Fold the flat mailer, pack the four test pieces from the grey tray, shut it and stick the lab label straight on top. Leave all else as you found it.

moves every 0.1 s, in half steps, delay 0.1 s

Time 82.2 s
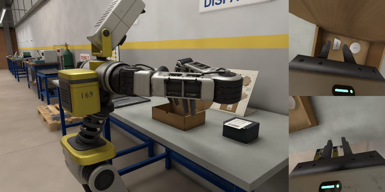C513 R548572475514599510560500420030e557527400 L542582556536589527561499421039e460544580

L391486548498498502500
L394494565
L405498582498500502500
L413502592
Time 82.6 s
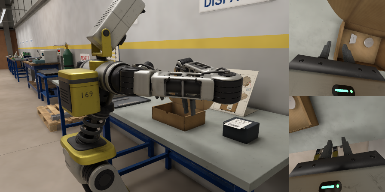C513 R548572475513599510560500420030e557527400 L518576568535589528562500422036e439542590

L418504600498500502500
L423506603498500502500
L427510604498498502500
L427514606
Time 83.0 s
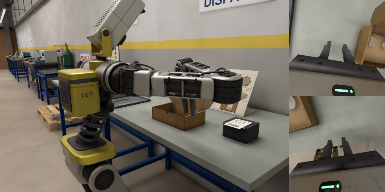C513 R548572475513599510560500420030e557527400 L500577589534590526562500421036e412538591

L427516606498500502500
L427516606
L429516604
L429516604500500502500
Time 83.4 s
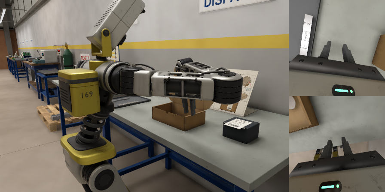C513 R548572475514599510560500420030e557527400 L484580612533591525562499421036e394533587

L427516606
L427516606
L429514606500498502500
L429516604498498502500
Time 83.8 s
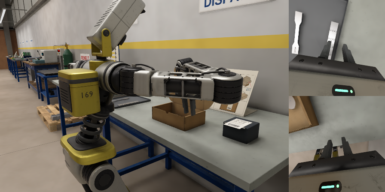C513 R548572475514599510560500420030e557527400 L470583632532591525562500421036e388530585

L429516604
L431516603
L434514597500500502500e546512518
L458508560
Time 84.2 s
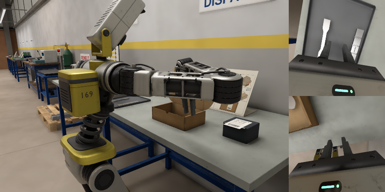C513 R548572475514599510560500420030e557527400 L452587658532592524563499422036e392533587

L488502522
L500500502
hold
L502504500
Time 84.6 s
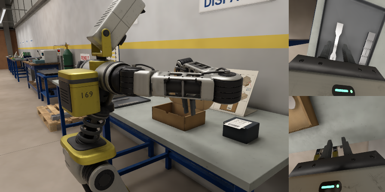C513 R548572475514599510560500420030e557527400 L446588666531592524562499422036e397534588

L502534498
L504566497502500502500
L502564500
L500542500
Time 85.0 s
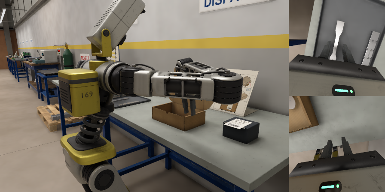C513 R548572475514599510560500420030e557527400 L447595666530592525563500422036e398536588

L500522500
L502512500
L500506500
hold
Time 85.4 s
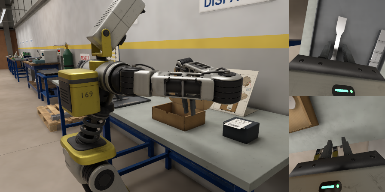C513 R548572475514599510560500420030e557527400 L447602666530592525563501422036e399538588

hold
L500500500500500500464
hold
hold
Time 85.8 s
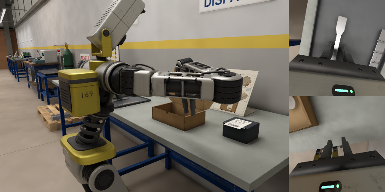C513 R548572475514599510560500420030e557527400 L447602666530592525563501422016e399538588

hold
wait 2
L500480500
L502458498
L511444484500506500500
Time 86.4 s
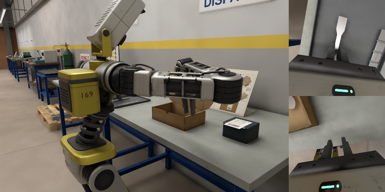C513 R548572475514599510560500420030e557527400 L447601666530592525563501422012e399537588

L524442463498514500500
L546456435498526500500
L565472409500536500500
L573482396500540500500
